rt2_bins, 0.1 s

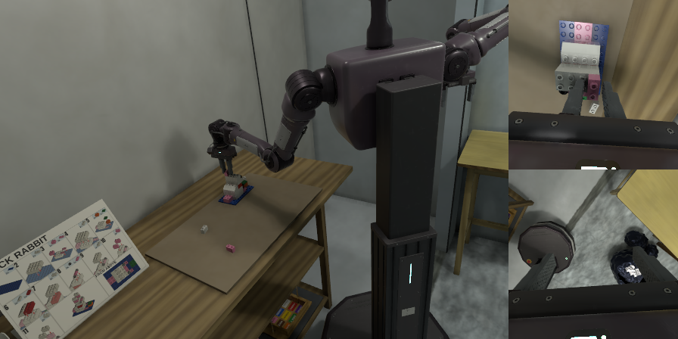R 369 -491 299, 0 0 -100, 0 -100 0, 110. L 498 504 134, 0 0 -100, 64 77 0, 25. Base. Camera -957 487 864, 89 -6 -46, -15 -98 -15

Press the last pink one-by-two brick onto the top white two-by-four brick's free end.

0 128 128 128 128 128 128 0 128 128 128 128 128 128 196 128 128 128
